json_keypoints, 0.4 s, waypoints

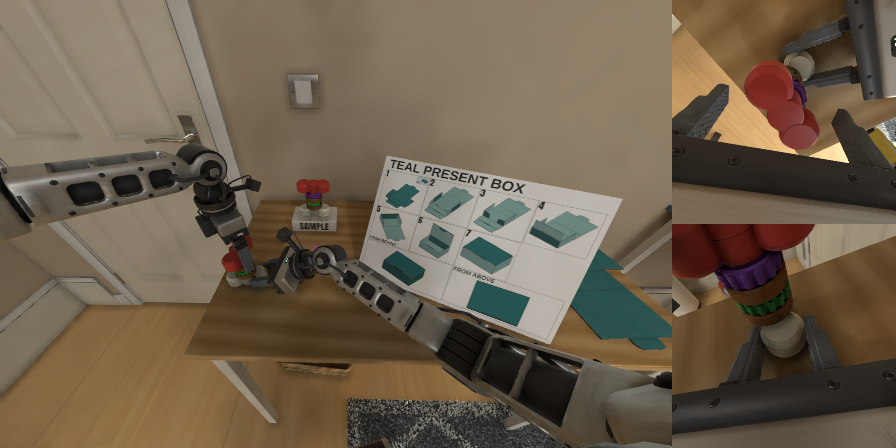R 513 99 16, 34 82 -47, 92 -39 0, 41. L 516 131 106, 0 -1 -100, -87 -50 0, 110. Base. Camera 124 -17 480, 75 -16 -64, -20 -98 0
{"right": {"points": [472.1, 1.5, 72.3, 485.1, 111.2, 16.3, 541.1, 87.7, 16.1]}, "left": {"points": [516.3, 131.3, 226.0, 459.5, 98.5, 106.3, 572.5, 162.9, 105.7]}, "base": [0.0, 0.0, 0.000]}

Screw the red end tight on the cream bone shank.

{"right": {"points": [472.1, 1.8, 72.5, 489.4, 109.5, 16.5, 536.2, 89.9, 16.2]}, "left": {"points": [515.7, 131.2, 226.0, 464.8, 90.6, 106.1, 567.1, 170.7, 105.9]}, "base": [0.1, 0.0, 0.000]}
